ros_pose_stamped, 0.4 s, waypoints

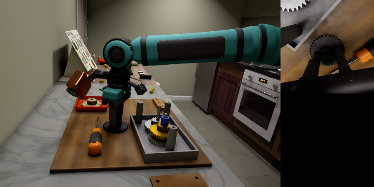R 848 -70 34, 0 0 -100, 30 95 0, 34. Camera 775 509 334, 0 -95 -32, -100 -4 9
pose: {position: {x: 0.8482, y: -0.0703, z: 0.0338}, orientation: {x: 0.152, y: 0.988, z: 0.001, w: 0.002}}
gripper: {position: 0.0338}

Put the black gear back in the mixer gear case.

pose: {position: {x: 0.8482, y: -0.0703, z: 0.1038}, orientation: {x: 0.152, y: 0.988, z: -0.001, w: 0.003}}
gripper: {position: 0.0240}
